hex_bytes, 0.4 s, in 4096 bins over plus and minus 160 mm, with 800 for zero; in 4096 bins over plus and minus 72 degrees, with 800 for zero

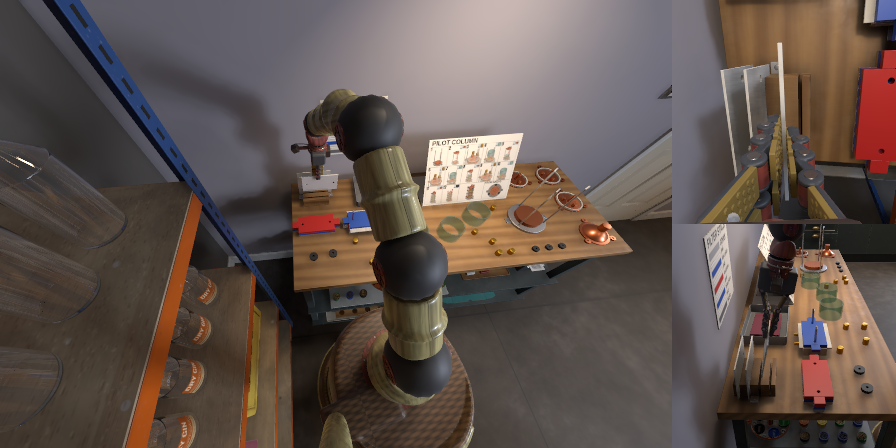R -74 740 738, -6 98 17, 12 17 -98, 3. Base. Camera 925, 0 83 55, 100 0 0

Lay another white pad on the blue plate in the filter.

9F3A307C29C87CB806FFF800800800
